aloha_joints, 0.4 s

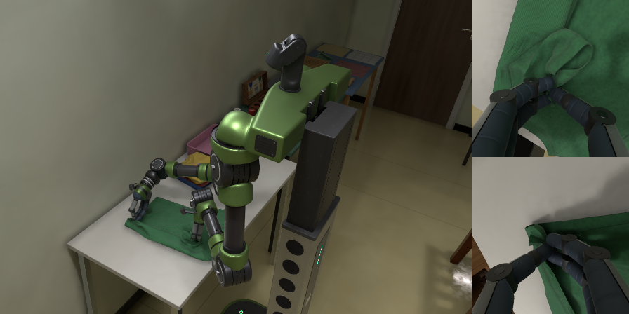R joints -15 28 51 69 -69 90, 613 79 32, 0 46 -89, -10 -89 -45, 0, tips 0 -5 144, 12 4 147, -12 3 146. L joints -39 -16 117 9 -73 152, 326 30 37, 0 20 -98, 42 -89 -19, 0, tips 0 7 145, 12 -4 146, -12 -4 147. Torso joints 649. Base. Camera -393 1144 1328, 38 -74 -55, -86 -50 8
[-0.683, -0.282, 2.045, 0.155, -1.266, 2.649, 0.00, 0.000, 0.007, 0.145, 0.012, -0.004, 0.146, -0.012, -0.004, 0.147, -0.253, 0.496, 0.890, 1.210, -1.204, 1.569, 0.00, 0.000, -0.005, 0.144, 0.012, 0.004, 0.147, -0.012, 0.003, 0.146, 0.649, 0.000, 0.000, 0.000]

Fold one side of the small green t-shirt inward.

[-0.649, -0.301, 2.060, 0.218, -1.236, 2.607, 0.23, 0.000, 0.024, 0.145, 0.012, -0.023, 0.146, -0.012, -0.023, 0.146, -0.296, 0.508, 0.942, 1.038, -1.194, 1.699, 0.23, 0.000, -0.024, 0.145, 0.012, 0.022, 0.147, -0.012, 0.022, 0.146, 0.649, 0.000, 0.000, 0.000]
